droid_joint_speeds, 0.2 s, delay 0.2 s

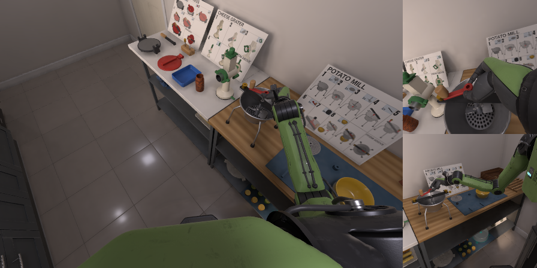R joints 10 27 102 -56 93, 617 -344 1110, 72 29 -63, 40 -92 3, 9, tips 16 31 124, 15 65 125, 7 44 65, -10 37 62. Torso joints 893. Base. Camera 118 -7 1633, 52 -5 -85, -10 -99 0

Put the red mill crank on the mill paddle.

[0.00, 0.00, -0.01, 0.01, 0.00, 1.00, 0.000, 0.000, 0.000, 0.000, 0.000, 0.000, 0.000, 0.000, 0.000, 0.000, 0.000, 0.000, 0.000, 0.000, 0.000, 0.00]
